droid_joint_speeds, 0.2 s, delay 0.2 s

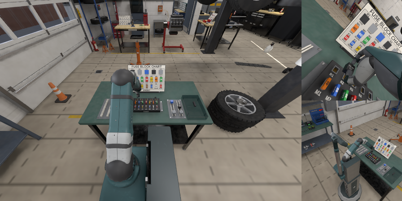R joints 91 45 93 5 0, 69 -646 118, 0 0 -100, -1 -100 0, 13, tips 17 27 107, 17 65 108, 7 45 63. Torso joints 745. Base. Head -90 47. Camera -58 93 817, 0 -69 -73, -100 0 0

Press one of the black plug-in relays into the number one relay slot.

[-0.01, 0.00, 0.00, 0.00, 0.00, 1.00, 0.000, 0.000, 0.000, 0.000, 0.000, 0.000, 0.000, 0.000, 0.000, 0.000, 0.005, 0.000, 0.00, 0.00, 0.00]
